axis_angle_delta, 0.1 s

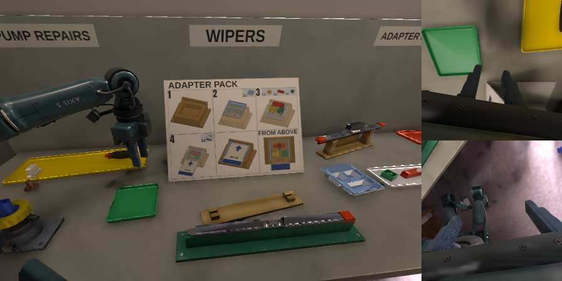R 285 -304 260, 0 0 -100, 0 -100 0, 110. L 425 395 88, 1 -1 -100, 95 30 1, 35. Base. Head 24 29. Camera 112 37 384, 80 36 -49, 41 -91 0

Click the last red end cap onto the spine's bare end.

right position: 0.0 0.0 0.0
left position: 0.9 6.5 0.0; rotation: 0.01 0.02 1.00 21.0
base: 0.0 0.0 0.0
